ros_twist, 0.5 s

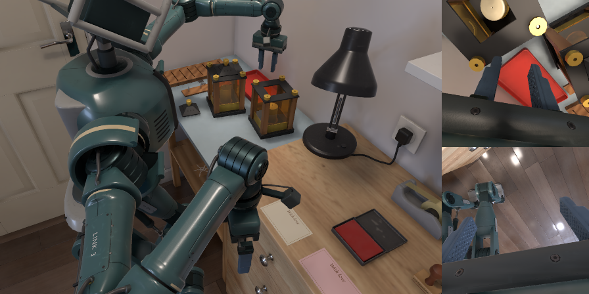R 269 -349 1033, 0 -1 -100, 0 -100 1, 110. L 496 371 999, 0 0 -100, -81 58 0, 36. Base. Camera 191 -708 1597, 9 74 -67, 99 -13 0

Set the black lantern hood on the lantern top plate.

right_twist: {linear: {x: 0.000, y: 0.000, z: 0.000}, angular: {x: 0.00, y: 0.00, z: 0.00}}
right_gripper: {position: 0.110}
left_twist: {linear: {x: -0.226, y: 0.045, z: 0.020}, angular: {x: 0.01, y: 0.01, z: -0.05}}
left_gripper: {position: 0.036}
cmd_vel: {linear: {x: 0.000, y: 0.000}, angular: {z: 0.000}}
